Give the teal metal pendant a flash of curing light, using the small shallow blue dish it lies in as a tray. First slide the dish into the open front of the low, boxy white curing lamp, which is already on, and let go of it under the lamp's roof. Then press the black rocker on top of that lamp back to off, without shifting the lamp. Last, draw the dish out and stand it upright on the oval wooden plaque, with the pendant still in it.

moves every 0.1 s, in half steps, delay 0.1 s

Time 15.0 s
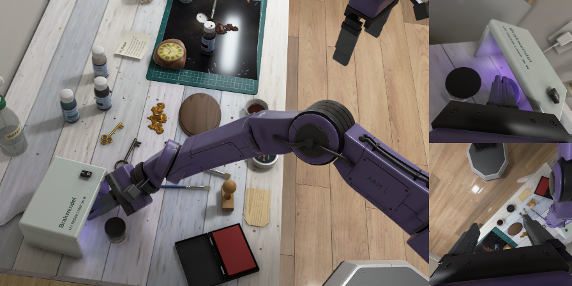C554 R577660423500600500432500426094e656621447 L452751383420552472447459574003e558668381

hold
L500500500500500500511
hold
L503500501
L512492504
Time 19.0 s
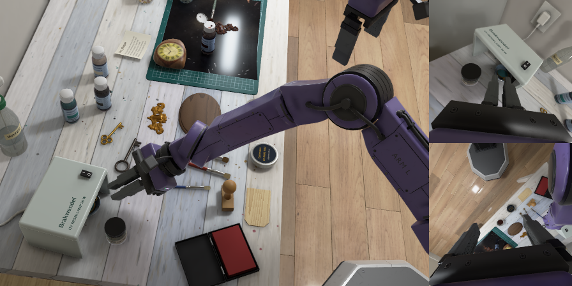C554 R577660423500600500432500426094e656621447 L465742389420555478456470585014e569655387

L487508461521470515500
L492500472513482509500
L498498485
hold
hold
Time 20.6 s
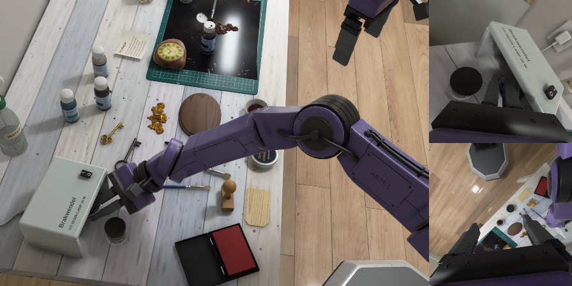C554 R577660423500600500432500426094e656621447 L453750384420553472447460575014e559668382

L493504497
hold
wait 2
L500500500
L500500500500500500497
hold
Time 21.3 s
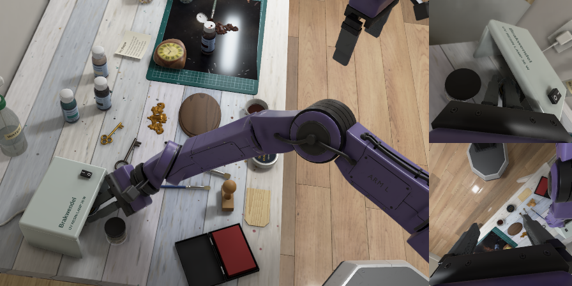C554 R577660423500600500432500426094e656621447 L452751383420552472447459574014e559669382

hold
L500500500500500500497
hold
L500500500500500500497
hold
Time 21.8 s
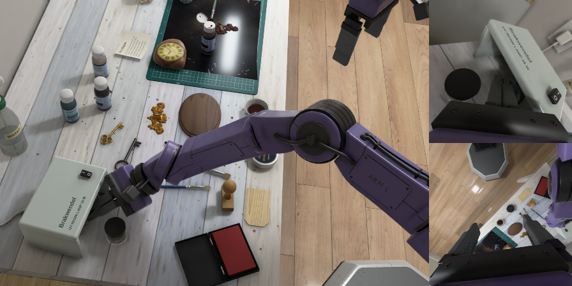C554 R577660423500600500432500426094e656621447 L452751383420552472447459574003e559669381

hold
hold
hold
L500500500500500500509e490494488
Le483488477
Le477484467
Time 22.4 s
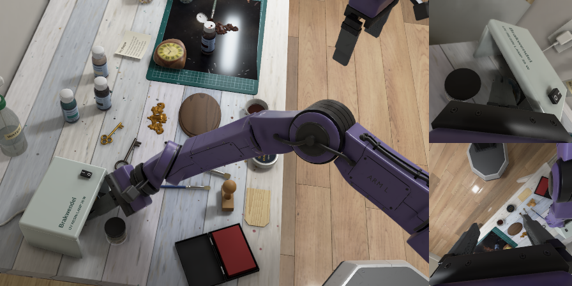C554 R577660423500600500432500426094e656621447 L452751383420552472447459574003e558668380

Le477484465
L504498500500494500500e479492471
L513498501500482500500e484502479
L523498502500466500500e493518493
L531498504500454500500
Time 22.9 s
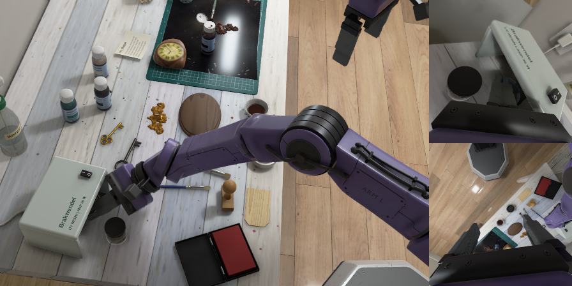C554 R577660423500600500432500426094e656621447 L454751383422552465441459569003e554667375

L537498505500446500500
L540500508500444500500
L544500505500446500500
L547502503499450498500
L554496503499462498500
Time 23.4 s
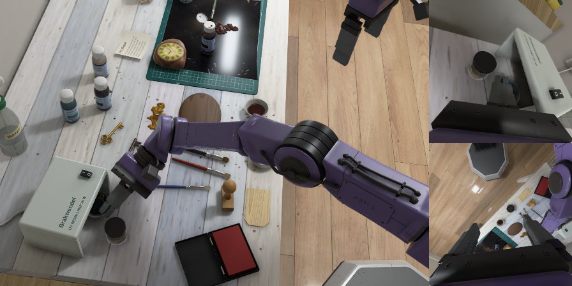C554 R577660423500600500432500426094e656621447 L463751385443552437418459540003e554682376

L563492505500480500500
L565478513500498500500
L564462526500508500500
L560452545500512500500
L555450564500514500500
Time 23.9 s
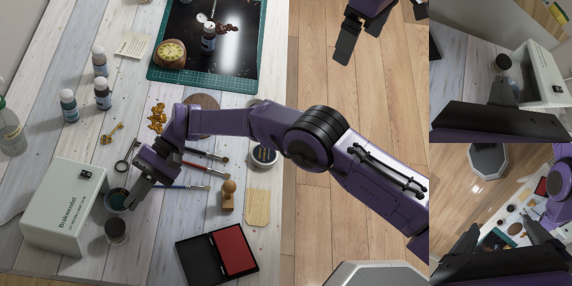C554 R577660423500600500432500426094e656621447 L476746389446553435416459537003e559669381

L557462582500516500500e535458530
L561476599500518500500e534478528
L560490602498528501500e533482526
L554496596498540501500
L548500586500550500500
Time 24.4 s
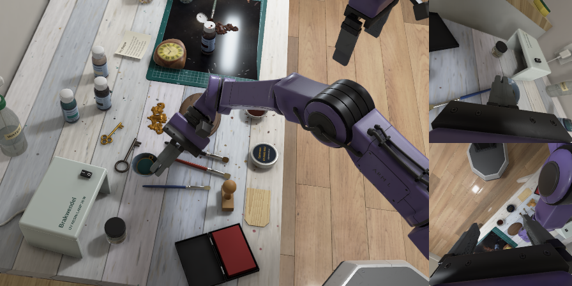C554 R577660423500600500432500427094e656621447 L489741409435552445424459551003e567661387

L543500579500554500500
L541500579500556500500e531458508
L539500580500556500500e518464498
L538500582500556500500e498470485
L538500582502556499500e484474475
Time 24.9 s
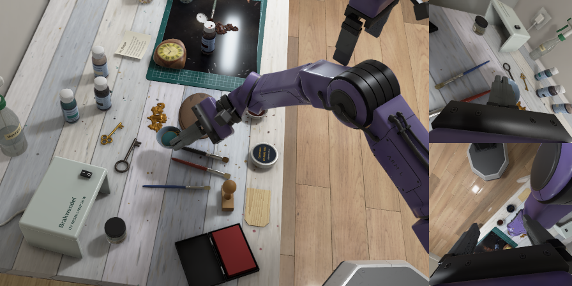C554 R577660423500600500432500426094e656621447 L498741426418552476451459577003e573653389

L538502585502556499500e482484479
L538504585500558500500e492488488
L538514585500556500500e503498501
L535524582500554500500e503506505
L530532569500544500500
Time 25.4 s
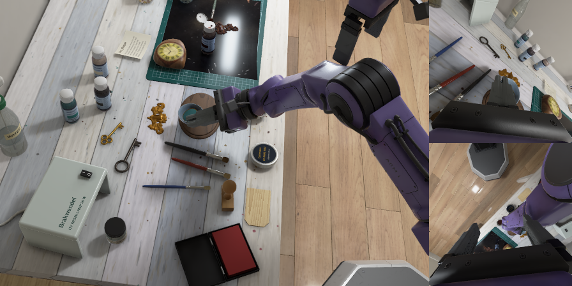C554 R577660423500600500432500426094e656621447 L506743445416553512487459591003e571651387

L519536549500532500500
L510530527501518502500
hold
hold
L500500500
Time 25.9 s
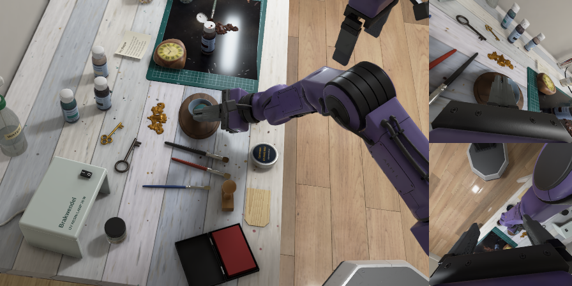C554 R577660423500600500432500426094e656621447 L509748452418552524501459591003e571655388

hold
hold
L500500500500500500511
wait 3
L501494497
L500484493
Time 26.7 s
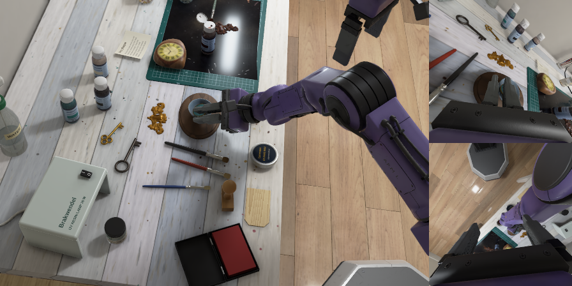C554 R577660423500600500432500426094e656621447 L509749452418552524501459591014e571655388

L501472490
L499460491e494468480
L500458493e489468476
L498460497
L499474498
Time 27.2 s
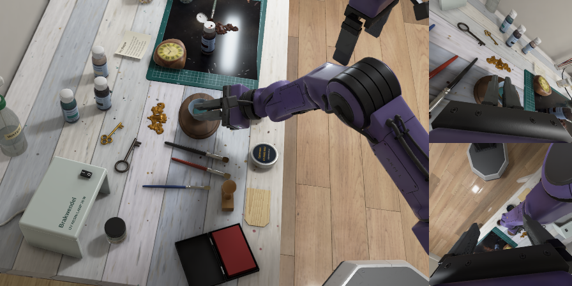C554 R577660423500600500432500426094e656621447 L509742450418552524501459591014e570648385

L500486500
hold
hold
hold
L506484498500500500540e493490485
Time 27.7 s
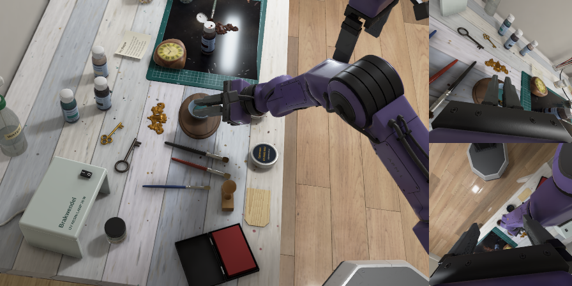C554 R577660423500600500432500426094e656621447 L509739450418552524501459591014e570647384

L512466497500500500540e493478478
L524442497500500500540e485464462
L528430496500500500540e483460454
L528432496500500500540e484464456
L521446496500500500540e486474464
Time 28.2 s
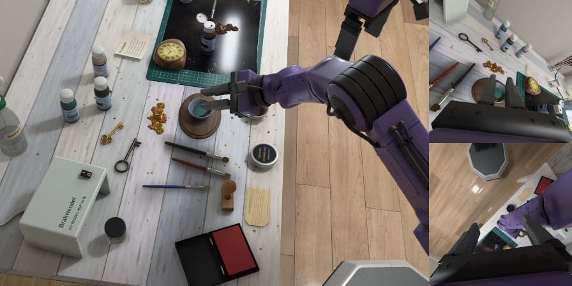C554 R577660423500600500432500426094e656621447 L513728449418552524501459591053e568640377

L511468498500500500540e490486478
L504488500500500500531
hold
hold
hold
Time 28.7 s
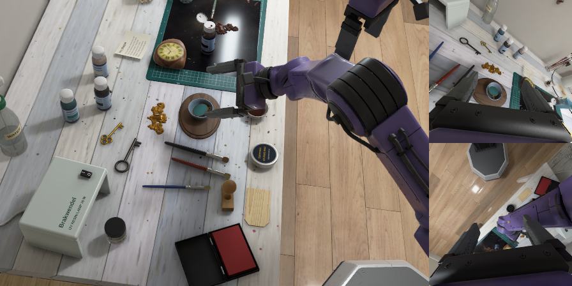C554 R577660423500600500432500426094e656621447 L515724449418552524501459591094e566639374

hold
hold
hold
hold
hold
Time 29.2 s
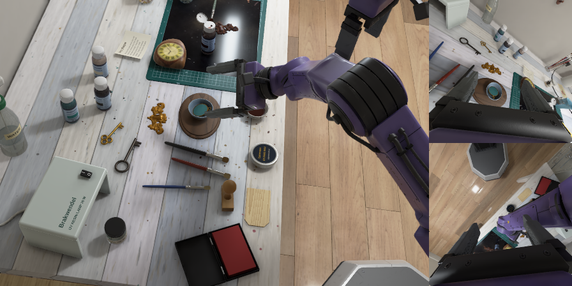C554 R577660423500600500432500426094e656621447 L515724449418552524501459591094e566639374

done
